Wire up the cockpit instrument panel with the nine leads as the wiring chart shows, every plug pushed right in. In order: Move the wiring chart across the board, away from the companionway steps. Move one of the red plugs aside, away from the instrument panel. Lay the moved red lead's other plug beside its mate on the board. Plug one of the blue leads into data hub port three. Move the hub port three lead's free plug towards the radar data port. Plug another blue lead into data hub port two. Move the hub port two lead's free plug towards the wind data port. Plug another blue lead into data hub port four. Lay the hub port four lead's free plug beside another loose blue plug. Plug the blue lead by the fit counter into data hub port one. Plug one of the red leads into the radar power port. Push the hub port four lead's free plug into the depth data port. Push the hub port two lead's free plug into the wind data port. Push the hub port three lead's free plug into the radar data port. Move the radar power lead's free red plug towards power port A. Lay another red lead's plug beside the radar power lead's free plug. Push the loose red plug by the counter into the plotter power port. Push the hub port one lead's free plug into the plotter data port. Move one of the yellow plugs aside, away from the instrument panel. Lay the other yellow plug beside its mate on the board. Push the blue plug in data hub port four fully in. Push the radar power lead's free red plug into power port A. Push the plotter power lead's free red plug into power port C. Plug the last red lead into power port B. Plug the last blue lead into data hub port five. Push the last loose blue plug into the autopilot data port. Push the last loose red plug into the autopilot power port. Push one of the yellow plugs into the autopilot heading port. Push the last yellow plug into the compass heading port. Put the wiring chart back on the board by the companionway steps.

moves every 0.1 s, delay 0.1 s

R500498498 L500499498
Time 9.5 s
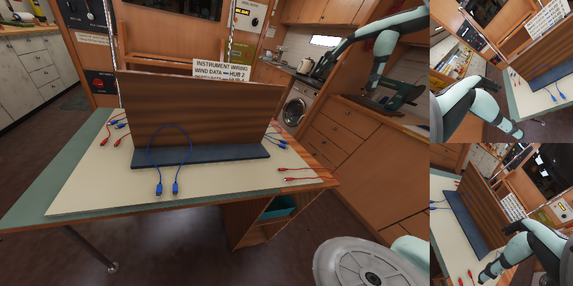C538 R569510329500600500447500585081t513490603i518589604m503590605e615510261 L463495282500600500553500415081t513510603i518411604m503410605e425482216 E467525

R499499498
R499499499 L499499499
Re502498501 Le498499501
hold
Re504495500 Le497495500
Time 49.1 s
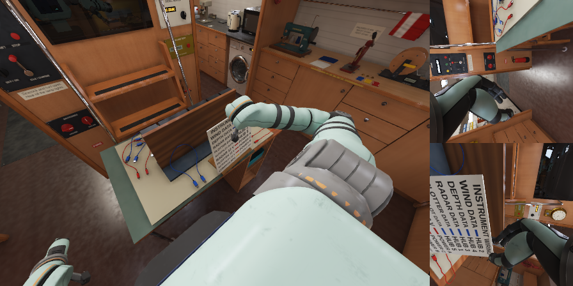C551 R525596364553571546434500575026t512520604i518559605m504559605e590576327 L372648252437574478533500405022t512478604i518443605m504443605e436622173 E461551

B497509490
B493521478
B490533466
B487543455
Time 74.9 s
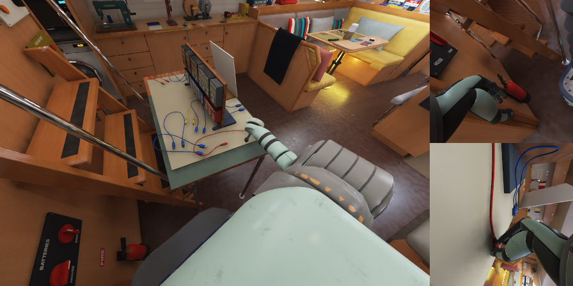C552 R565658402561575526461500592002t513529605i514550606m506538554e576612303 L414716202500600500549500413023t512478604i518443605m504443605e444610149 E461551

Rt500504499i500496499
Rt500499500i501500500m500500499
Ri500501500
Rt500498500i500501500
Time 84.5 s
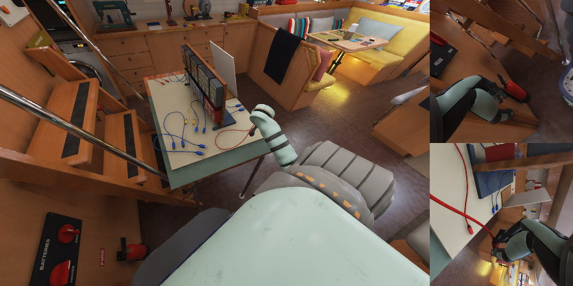C552 R564628386562574526462500592002t513529605i515549607m505538553e579615292 L414716202500600500549500413023t512478604i518443605m504443605e443610149 E461551

R512541506
R507540503
R503534502
R500529500
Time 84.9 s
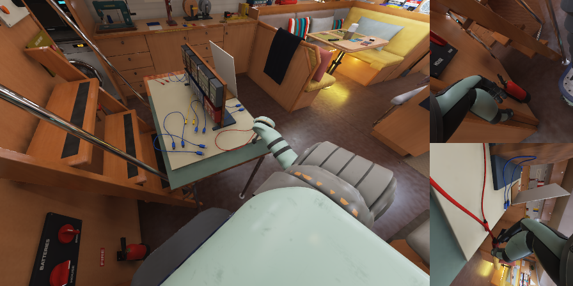C552 R571646389562574526462500592002t513529605i515549607m505538553e582614290 L414716202500600500549500413023t512478604i518443605m504443605e443610149 E461551

R500522500
R499515500t502512496i500486495
R499509500t503511497i500488496
R499505500t503507498i500491497
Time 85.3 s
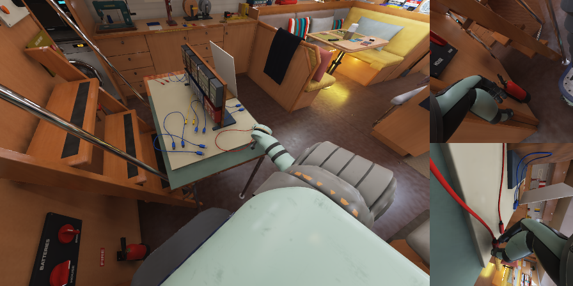C552 R571656389562574526461500592002t513529605i514549607m505538553e580615289 L414716202500600500549500413023t512478604i518443605m504443605e443610149 E461551

R499502500i501492497m500499501
Rt500508498m500499502
hold
Ri501492498
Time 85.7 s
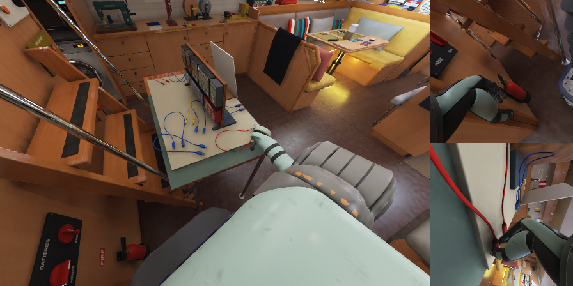C552 R571658389562574526461500592002t514529605i513550606m505537554e580615289 L414716202500600500549500413023t512478604i518443605m504443605e443610149 E461551

Rm500500501
R500499500
Rt501506498i501493498
Rt500502499i500498499
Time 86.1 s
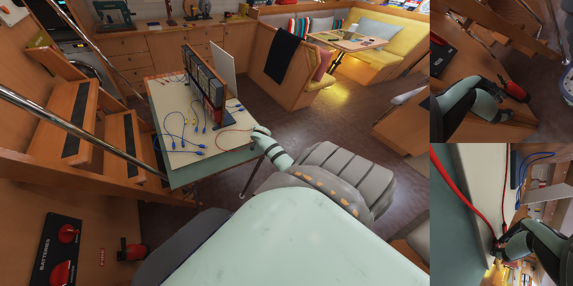C552 R571658389562574526461500592002t514529605i513550607m505537555e580615289 L414716202500600500549500413023t512478604i518443605m504443605e444610149 E461551

Rt500499500i500501500m500500499
Rt500498500i500501500
Rt500498500i500502500
Rt500497500
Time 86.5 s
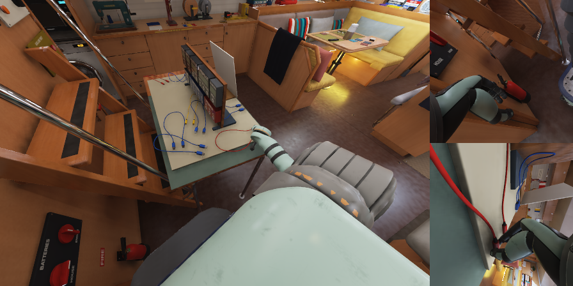C552 R571658389562574526461500592004t513528605i513552607m506537555e580615289 L414716202500600500549500413023t512478604i518443605m504443605e444610149 E461551

Rt500494500i499506499m500500501
Rt500493500m500500502
Rt500496500i500503499m500498504
Rm500499505
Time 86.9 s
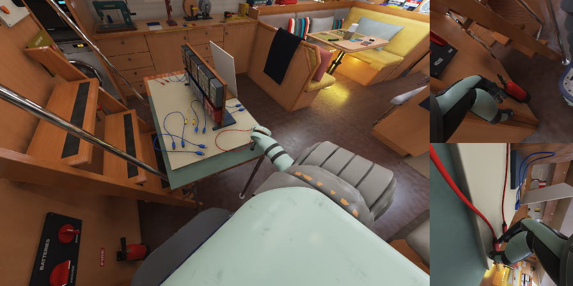C552 R571658389562574526461500592012t513522605i512556606m506537556e580615289 L414716202500600500549500413023t512478604i518443605m504443605e443610149 E461551

R500498500t499501500
R499493500t500502500i500499500m500501503
R499486500m500500502
R500478500t500501500m500500502
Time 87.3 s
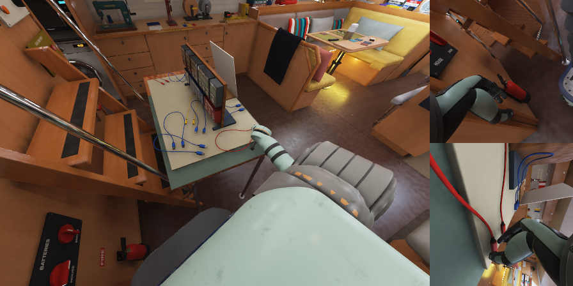C552 R571657389562574526461500592012t513522605i513556605m506536560e580615289 L414716202500600500549500413023t512478604i518443605m504443605e443610149 E461551

R500471500e509494502
R500468500
R500469500
R500475500
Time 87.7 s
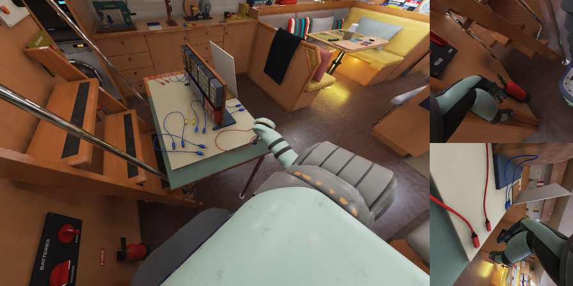C552 R571644389562574526461500592010t513523605i513556605m506536562e583613290 L414716202500600500549500413023t512478604i518443605m504443605e443610149 E461551

R499483500
R499491500
hold
R500499500
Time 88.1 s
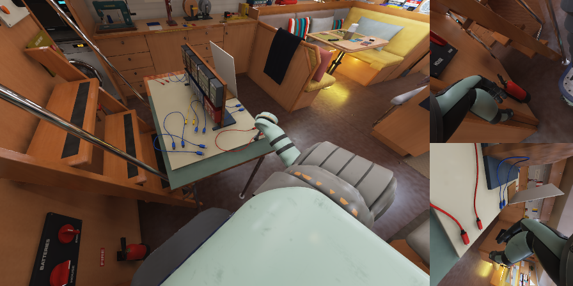C552 R571638389562574526461500592010t513523605i513556605m506536562e584613291 L414716202500600500549500413023t512478604i518443605m504443605e443610149 E461551

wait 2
R501499500
R502499499 B500500502
R503498498 B500500504
R505498497500501500500 B501500505
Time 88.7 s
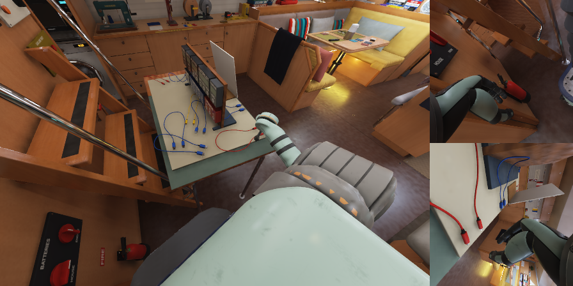C552 R572638389562574526461500592010t513523605i513556605m506536562e584612291 L414716202500600500549500413023t512478604i518443605m504443605e443610149 E461551

R507499497 B501500506
R508499497500502500500 B500500507
R509499496 B500500508
R510499494500502500500 B500499510
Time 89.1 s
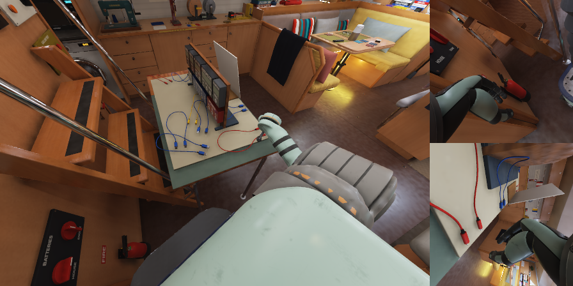C552 R575638387563574525463500593010t513523605i513556605m506536562e586612289 L414716202500600500549500413023t512478604i518443605m504443605e443610149 E461551

R512498493500503500500 B500499511
R514499493500503500500 B501500512
R514499492500503499500 B501500514
R514499492500503499500 B500500515
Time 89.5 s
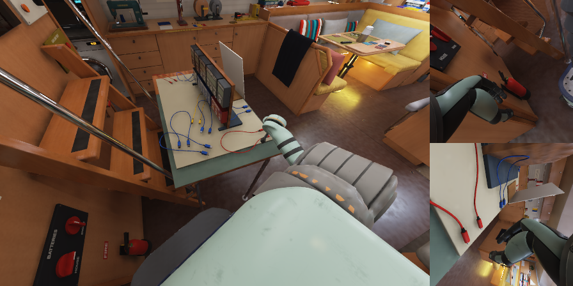C552 R581638384563574522467500594010t513523605i513556605m506536562e587612285 L414716202500600500549500413023t512478604i518443605m504443605e443610149 E461551

R516499491500503500500 B500500515
R518498489500503500500 B501499516
R519498488500504500500 B501499518
R519499489500504500500 B501500519
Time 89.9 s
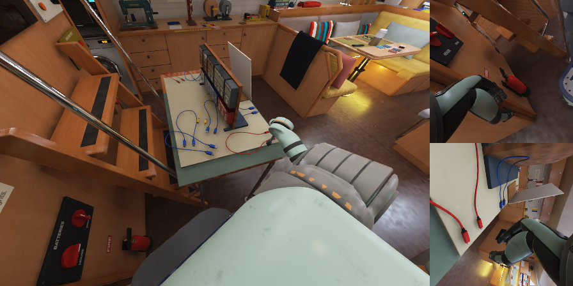C552 R587638380564574520470500596010t513523605i513556605m506536562e590611281 L414716202500600500549500413023t512478604i518443605m504443605e444610149 E461551

R519500488500504499500 B501500519
R520499486500504499500 B500499520
R520498485500504500500 B500499521
R522498485500505500500 B501500522
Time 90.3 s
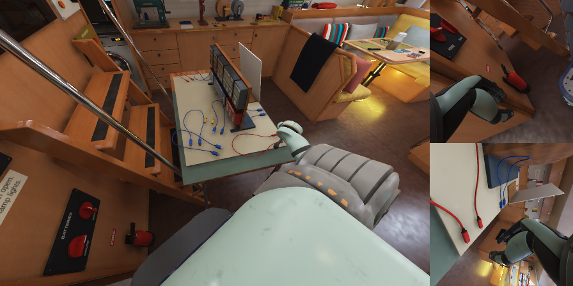C552 R598638373566574516477500597010t513523605i513556605m506536562e594609274 L414716202500600500549500413023t512478604i518443605m504443605e443610150 E461551

R522499484500505500500e508494485 B501500522
R521499484500505500500e508493484 B501499523
R521499483500505500500 B501499523
R522499482500505500500 B501499523
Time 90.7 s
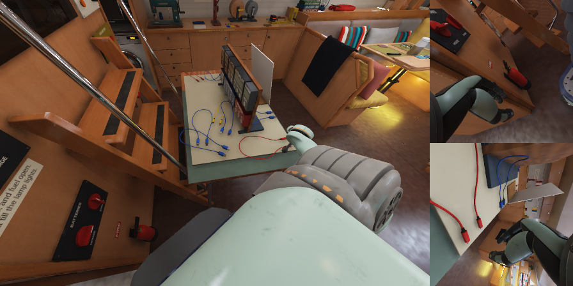C552 R607638366566574511484499599010t513523605i513556605m506536562e597607267 L414716202500600500549500413023t512478604i518443605m504443605e443610150 E461551

R522499481500505499500 B501499524
R521499481500505499500 B501500524
R521499480499505500500 B501500524
R520498479499505500500 B501499525
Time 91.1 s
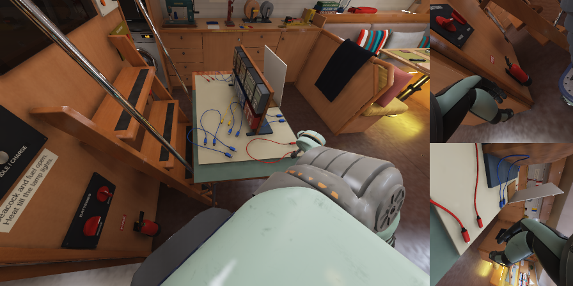C552 R617638357567574506492500600010t513523605i513556605m506536562e598604259 L414716202500600500549500413023t512478604i518443605m504443605e442610150 E461551

R520499480500505500500 B501499525
R521499480500505500500 B500500524
R520499479500505499500 B500500524
R518498478500505499500 B501499524
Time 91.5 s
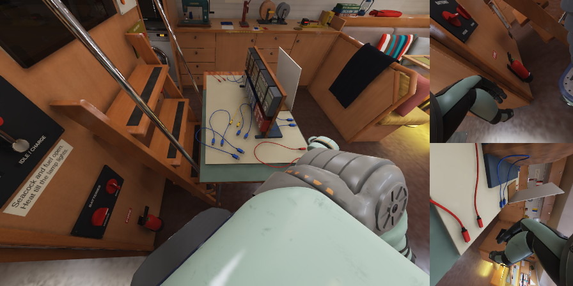C552 R627638347567574501499500600010t513523605i513556605m506536562e599601251 L414716202500600500549500413023t512478604i518443605m504443605e442610150 E461551

R518498478500505500500 B501499523
R517499479500505500500 B501500523
R517499479499505500500e501491484 B501500523
R516499479499505499500e501491485 B501499522
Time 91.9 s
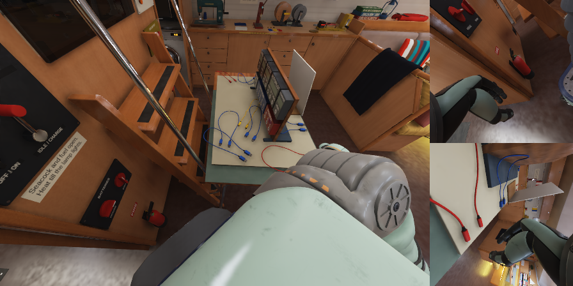C552 R635638337567574496507500600010t513523605i513556605m506536562e599598244 L414716202500600500549500413023t512478604i518443605m504443605e442610150 E461551

R515499479500504499500 B501499522
R515499479500504500500 B501499521
R513499481500504500500 B501500520
R512499481500504500500 B500500520
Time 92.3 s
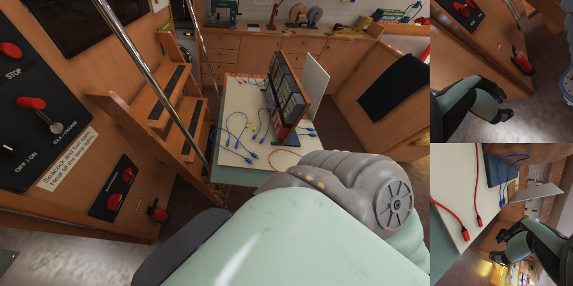C552 R642638328567574491513500599010t513523605i513556605m506536562e599594238 L414716202500600500549500413023t512478604i518443605m504443605e442610150 E461551

R511498481500504500500 B500499519
R512498481500504500500 B501499518
R511500483500504500500 B501500517
R509499485499503500500 B500500516
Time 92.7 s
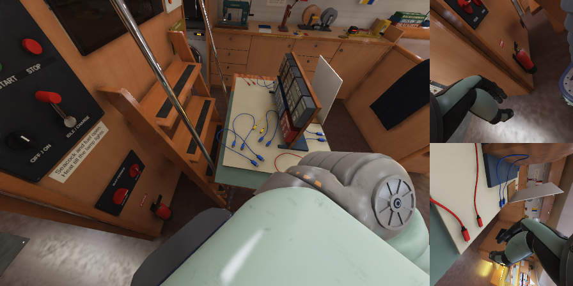C552 R647638319566574488519499598010t513523605i513556605m506536562e597592232 L414716202500600500549500413023t512478604i518443605m504443605e442610150 E461551

R507498485499503499500 B500500515
R507499485500503499500 B501500513
R507499487500503500500 B501499512
R506499489 B500499512
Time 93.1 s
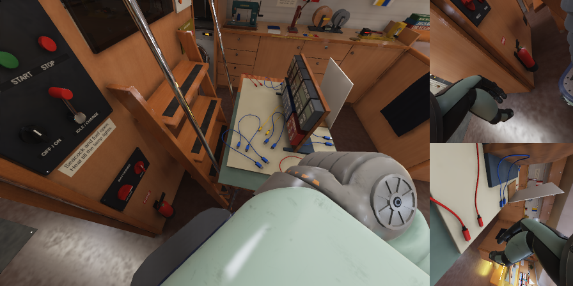C552 R651638313566574485523500597010t513523605i513556605m506536562e596590229 L414716202500600500549500413023t512478604i518443605m504443605e443610150 E461551

R505499491500502500500 B500500510
R505499491500502500500 B501500509
R503498492500502500500 B501500508
R502498494 B500500506
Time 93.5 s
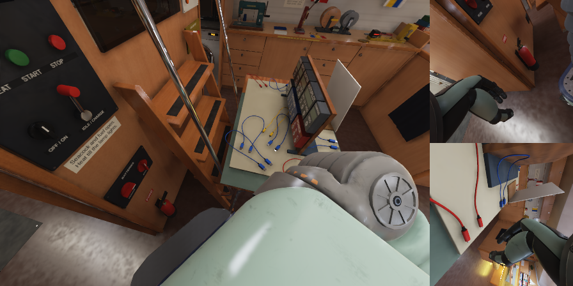C552 R653638308565574482526500596010t513523605i513556605m506536562e595589226 L413716202500600500549500413023t512478604i518443605m504443605e443610150 E461551

R502499495500501500500 B500500505
R502499496 B500500504
hold
R498499502
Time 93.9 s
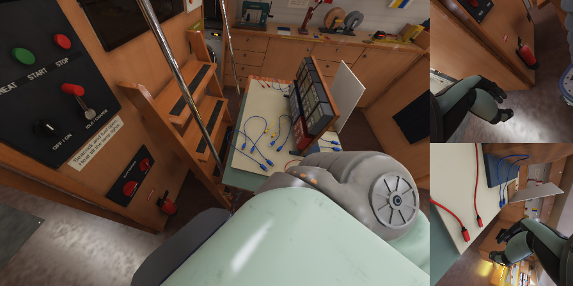C552 R655638305565574482528500596010t513523605i513556605m506536562e594588225 L414716202500600500549500413023t512478604i518443605m504443605e443610150 E461551

R496499503 B501499500
R496499500 B502496500
R497499496 B504494500
R497500492 B506492500
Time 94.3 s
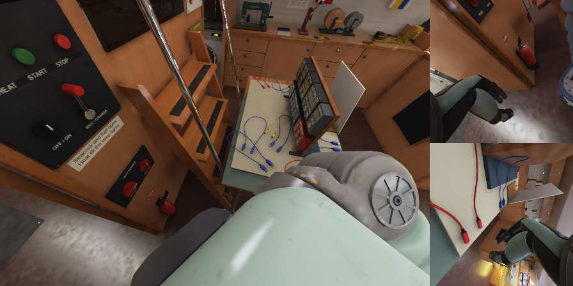C552 R654638306565574482528500596010t513523605i513556605m506536562e594588225 L414717203500600500549500413023t512478604i518443605m504443605e443610150 E461551

R496500490 B507490500
R496500489 B508489500
R497499488 B508489500
R496498488 B507489500
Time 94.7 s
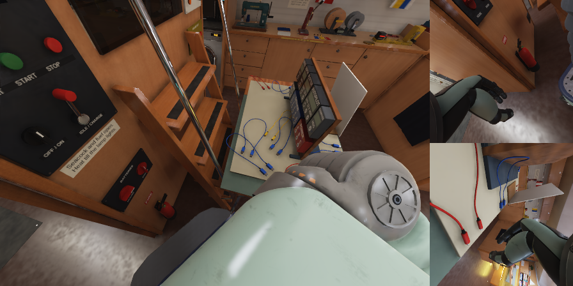C552 R652638300565574482528500596010t513523605i513556605m506536562e591587220 L413716202500600500549500413023t512478604i518443605m504443605e443610149 E461551

R496499489500499500500 B507490500
R498499490 B506492500
R497499493 B504494500
B503496500
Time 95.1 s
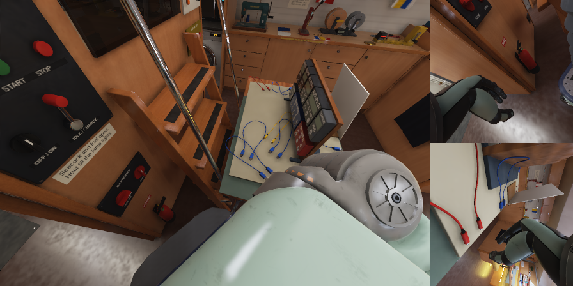C552 R651638295565574482527500596010t513523605i513556605m506536562e588585216 L413716202500600500549500413023t512478604i518443605m504443605e443610149 E461551

R499498499
hold
hold
R499499500
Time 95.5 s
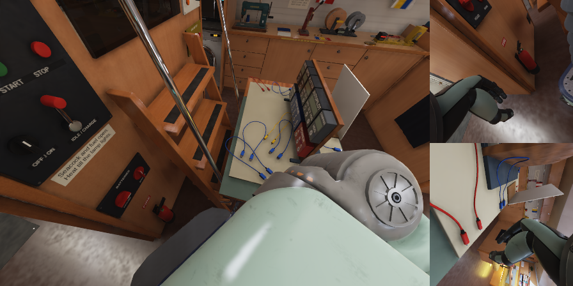C552 R651638295565574482527500596010t513523605i513556605m506536562e588584216 L414716202500600500549500413023t512478604i518443605m504443605e443610150 E461551

hold
hold
E499500
E487498
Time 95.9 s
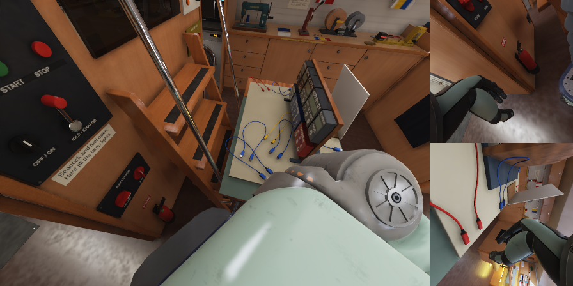C552 R650638295565574482527500596010t513523605i513556605m506536562e588585216 L414716202500600500549500413023t512478604i518443605m504443605e443610150 E461551

E461493
E428487
E401482
E391480
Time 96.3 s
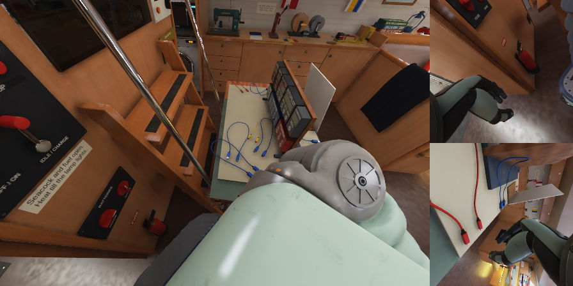C550 R635639322567574495508500600010t513523605i513556605m506536562e589585233 L421717186500600500565500424023t512478604i518443605m504443605e460611140 E450549

E401481
E430487
hold
hold
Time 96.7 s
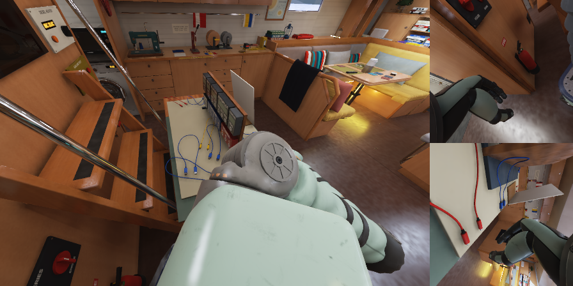C545 R589640366564574521468500595010t513523605i513556605m506536562e581587266 L444719157500600500589500455023t512478604i518443605m504443605e498613130 E427545

hold
hold
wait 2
R498498500
R491496499500497501500t500499500i500501500
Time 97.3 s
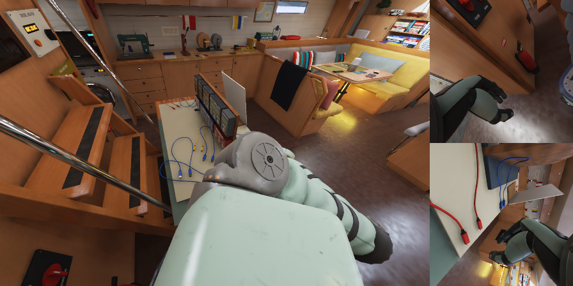C545 R585641369563574523465500594010t513523605i513556605m506536562e580587269 L447719156500600500591500458023t512478604i518443605m504443605e501613130 E425544

R482493498499493501500
R469488496498489502500e503492495
R457484495498485504500i500501500e499498492
R451483493497482505500e497501491
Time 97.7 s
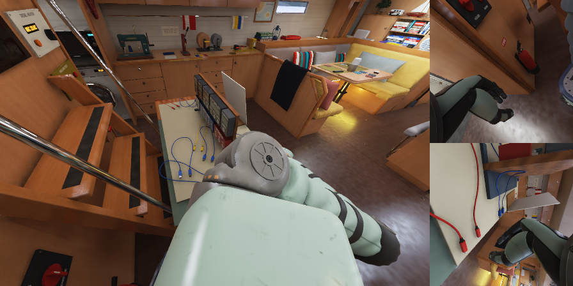C545 R577638368559575529456500590012t513522605i513556605m506536562e581585268 L447719156500600500591500458023t512478604i518443605m504443605e501613130 E425544

R447483493496480505500e499500497
R445487494496480504500e503497505
R443493494496480504500e506496513
R443496494495479504500e508495520
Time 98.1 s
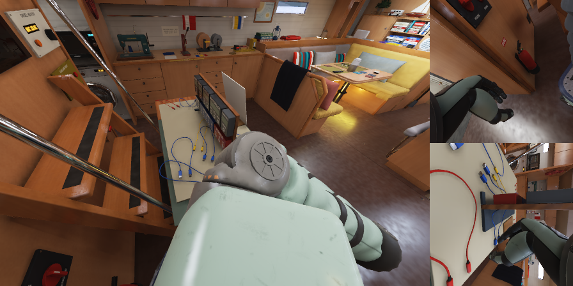C545 R554632366544580539433501574012t513522605i513557605m506536562e580585267 L447719156500600500591500458023t512478604i518443605m504443605e501613131 E425544

R442498494494479504500
R442499494494480503500e505502531
R442499493495480503500e496514529
R442499494495480503500e489524528
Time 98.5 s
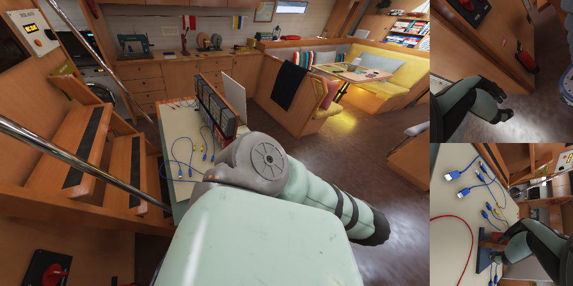C545 R528631363528585544414502550012t513522605i513557605m506536562e582585277 L447719156500600500591500458023t512478604i518443605m504443605e501613130 E425544

R442500494494479503500e489520536
R444505494494479503500e491512543
R445510495494480502500
R446515495494480501500
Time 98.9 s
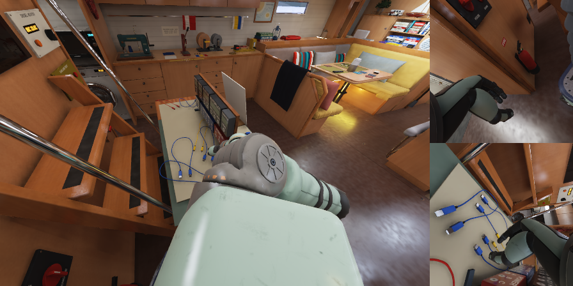C545 R503632360510590543402501521012t513522605i513557605m506536562e578594293 L447719156500600500591500458023t512478604i518443605m504443605e502613130 E425544

R448520495494481501500
R453523496495483501500
R461524497496485501500
R474525500497490500500
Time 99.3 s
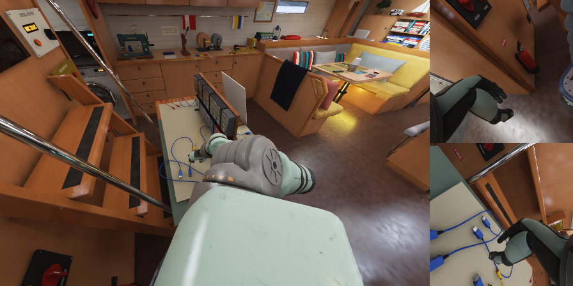C545 R481641357498593537400501493012t513522605i513557605m506536562e569599312 L447719155500600500591500458023t512478604i518443605m504443605e502613130 E425544

R485524502498495500500
R494518501
R498512501
R499505501500499500500
